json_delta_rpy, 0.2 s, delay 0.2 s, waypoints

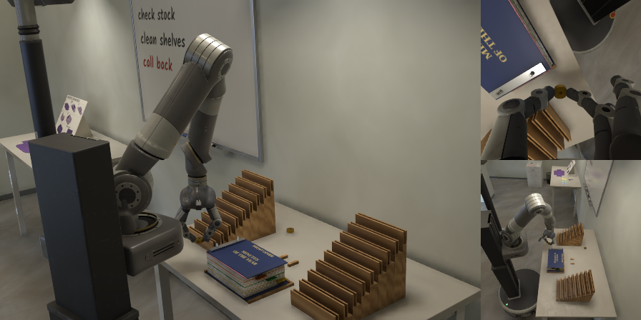R 370 88 118, -4 4 -100, -69 72 5, 20, tips 0 -23 175, 30 99 175, 0 20 177, -30 101 174. Base. Camera -777 -1152 861, 71 64 -28, 66 -75 -6

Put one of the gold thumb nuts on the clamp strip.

{"arm": {"position": {"x": 22.9, "y": -35.5, "z": 26.2}, "rotation": {"roll": 0.1, "pitch": 0.4, "yaw": -35.3}, "grip": 0.04, "thumb": {"thumb_x": 0.0, "thumb_y": 9.3, "thumb_z": -2.9}, "index": {"index_x": 0.0, "index_y": -4.0, "index_z": 1.9}, "middle": {"middle_x": 0.0, "middle_y": -14.3, "middle_z": -5.3}, "ring": {"ring_x": 0.0, "ring_y": 6.3, "ring_z": -4.4}}}
